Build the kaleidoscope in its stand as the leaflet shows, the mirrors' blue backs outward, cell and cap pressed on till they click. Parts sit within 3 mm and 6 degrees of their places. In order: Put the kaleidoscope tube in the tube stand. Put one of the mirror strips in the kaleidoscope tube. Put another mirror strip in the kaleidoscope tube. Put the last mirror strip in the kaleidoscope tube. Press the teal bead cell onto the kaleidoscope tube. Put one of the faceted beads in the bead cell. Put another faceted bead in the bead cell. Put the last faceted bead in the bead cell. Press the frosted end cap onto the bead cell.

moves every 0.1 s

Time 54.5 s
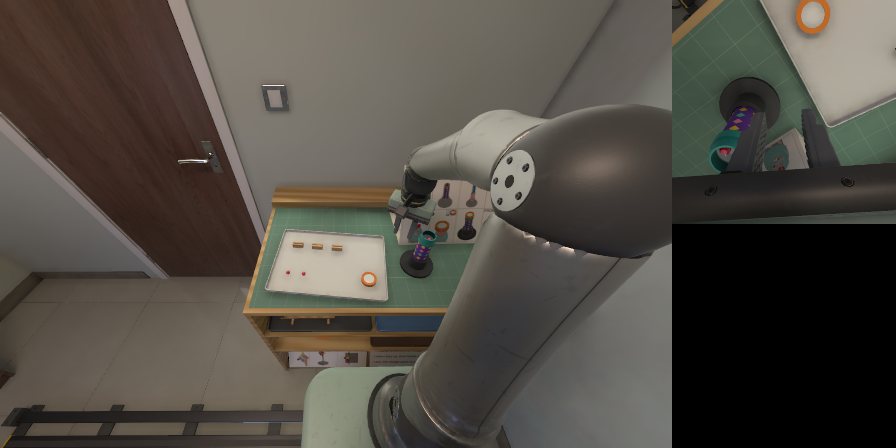C546 R548630361500600500413500550030e539527282

R445501495
R446502495
R446504495
R446506495
R446508496
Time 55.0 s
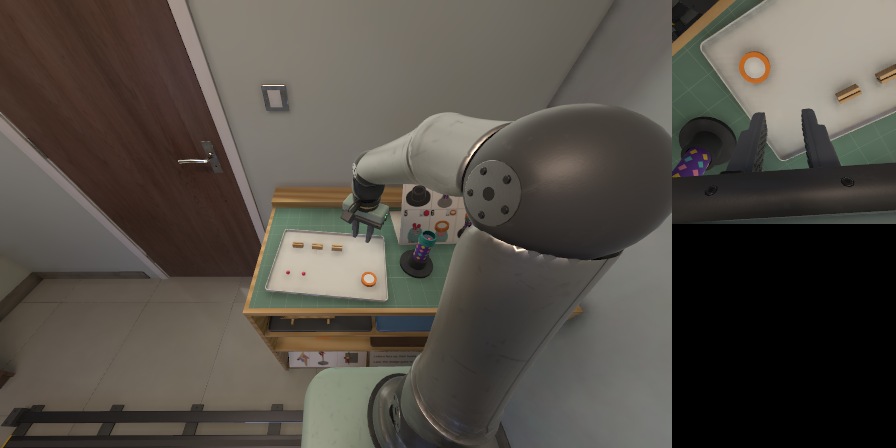C546 R514631358500600499413501550030e533528283

R446510496e493505514
R447513495
R450518496
R451523496
R454529496
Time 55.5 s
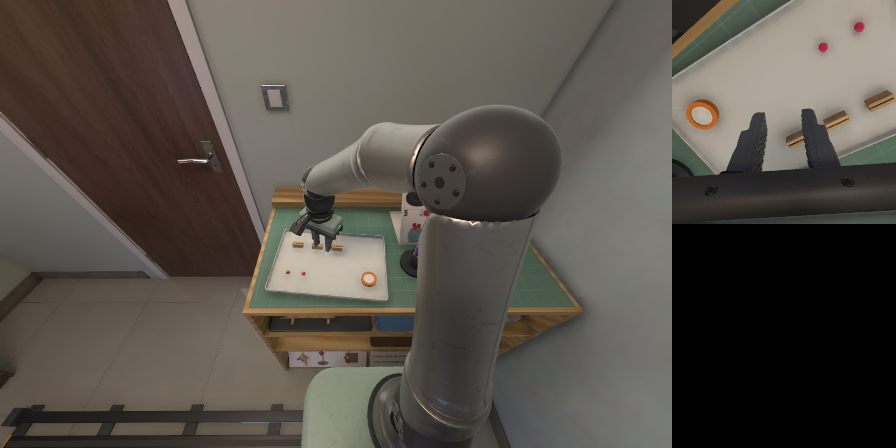C546 R488638356500600499413501550030e527531293

R460534496
R468542497
R478546498
R488539499
R495528499
